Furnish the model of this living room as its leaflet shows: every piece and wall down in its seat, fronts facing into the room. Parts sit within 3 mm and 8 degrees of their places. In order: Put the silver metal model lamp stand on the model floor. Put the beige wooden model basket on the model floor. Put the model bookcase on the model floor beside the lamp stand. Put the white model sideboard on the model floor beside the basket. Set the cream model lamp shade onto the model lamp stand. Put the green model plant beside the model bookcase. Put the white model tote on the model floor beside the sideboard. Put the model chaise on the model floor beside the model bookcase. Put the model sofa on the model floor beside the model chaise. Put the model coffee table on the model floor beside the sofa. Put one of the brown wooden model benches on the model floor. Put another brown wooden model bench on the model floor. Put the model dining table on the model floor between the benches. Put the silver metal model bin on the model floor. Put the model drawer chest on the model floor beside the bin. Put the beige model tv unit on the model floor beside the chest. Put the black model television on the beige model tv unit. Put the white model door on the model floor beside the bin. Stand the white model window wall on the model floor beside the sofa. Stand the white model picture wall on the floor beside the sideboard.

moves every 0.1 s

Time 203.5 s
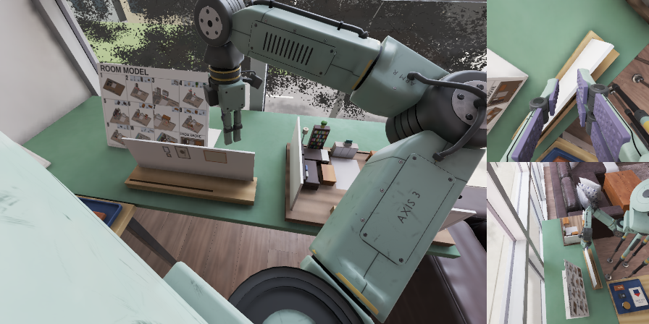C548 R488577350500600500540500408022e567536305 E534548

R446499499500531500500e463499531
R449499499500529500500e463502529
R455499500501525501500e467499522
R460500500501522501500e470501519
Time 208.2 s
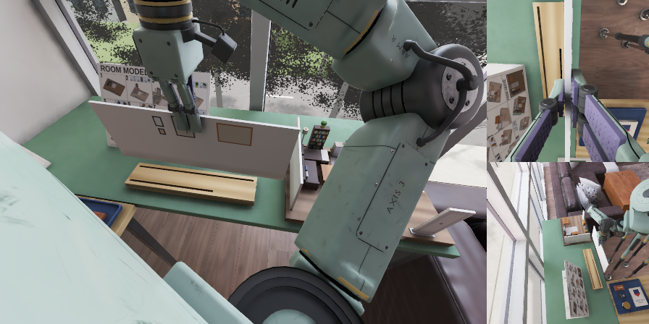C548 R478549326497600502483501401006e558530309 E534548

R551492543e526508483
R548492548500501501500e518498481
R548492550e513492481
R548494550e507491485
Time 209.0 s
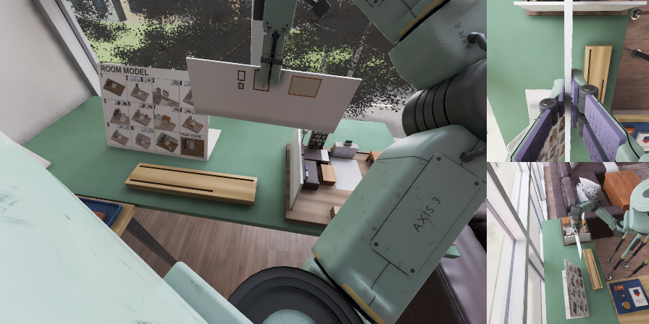C548 R518544364495600500483499402006e566528301 E534548

R551507546e493501508
R552511544e493505511
R555516541e494509513
R556520536e494512514
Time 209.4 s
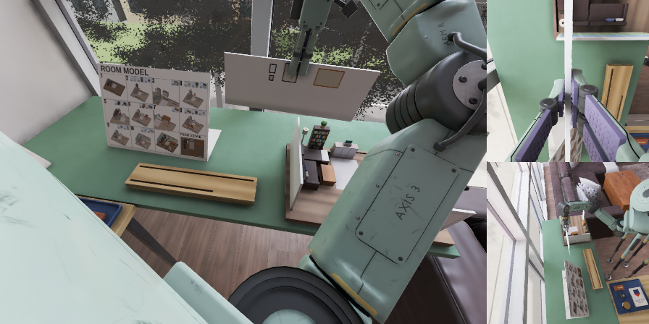C548 R538548382494600500483499402006e562530305 E534548

R559524531e495514514
R558527526501500498500e496515514
R560529520e499515511
R562530512500500497500e502515509
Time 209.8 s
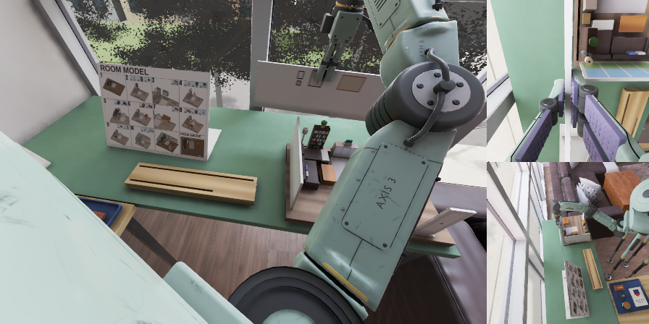C548 R562558393495600501483500401006e560536311 E534548

R562527500e511513500
R562525489e520512490
R558520476500500498500e532511475
R548518467e539509464
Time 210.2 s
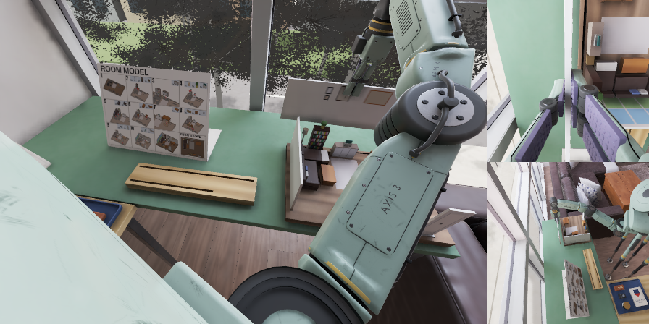C548 R587568389497600500483500401006e568541307 E534548

R532520468e537508461
R521526473e531512465
R511529484
R505527492
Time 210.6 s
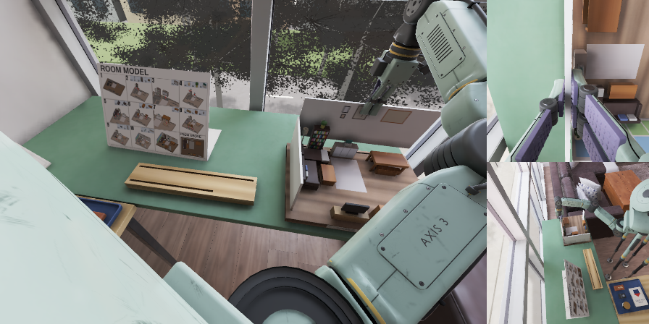C548 R597578378498600501483500401006e581545294 E534548

R501522497
R501515499
R500508500
R500504500
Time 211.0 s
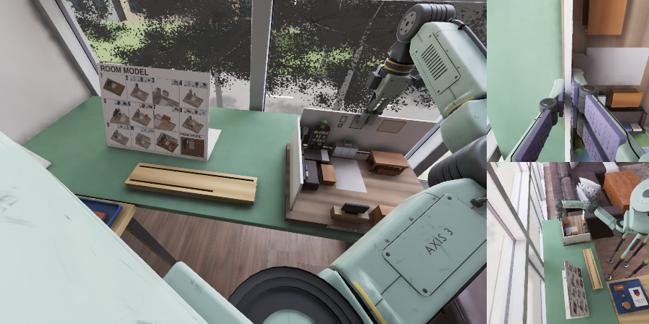C548 R597585377498600500483500401006e584549292 E534548

hold
hold
hold
R499500500500499500500
R498501499
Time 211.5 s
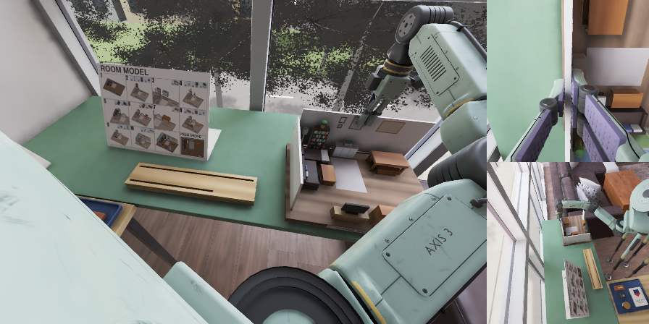C548 R597586377498600500484500401006e584550292 E534548

R498502499
R499504500
R500504500
R502503500
